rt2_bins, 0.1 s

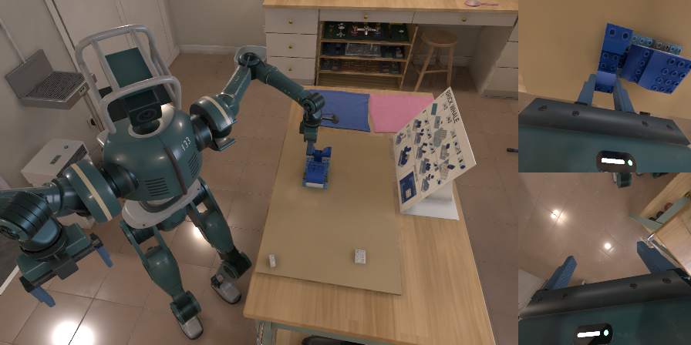R 339 -340 378, 0 0 -100, 0 100 0, 110. L 199 536 82, 0 0 -100, 57 -82 0, 31. Base. Camera 854 -283 1008, -54 45 -71, 68 73 -5

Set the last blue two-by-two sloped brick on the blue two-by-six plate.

0 128 128 128 128 128 128 0 128 128 127 128 128 128 254 128 128 128
